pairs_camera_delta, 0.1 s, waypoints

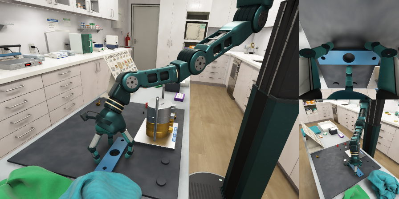R -127 176 555, -5 92 38, 68 -25 69, 91, tips 0 -54 152, 47 27 152, -47 27 152. Base. Camera 1287, 5 -92 -38

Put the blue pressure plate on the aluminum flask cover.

position x=+0 y=+3 z=+1 rotation rx=-0.1 ry=+0.0 rz=+0.1 grip=-28 thumb thumb_x=+0 thumb_y=+16 thumb_z=+0 index index_x=-13 index_y=-8 index_z=+0 middle middle_x=+13 middle_y=-8 middle_z=+0 | base forward=+0 left=+0 turn_left=+0.0
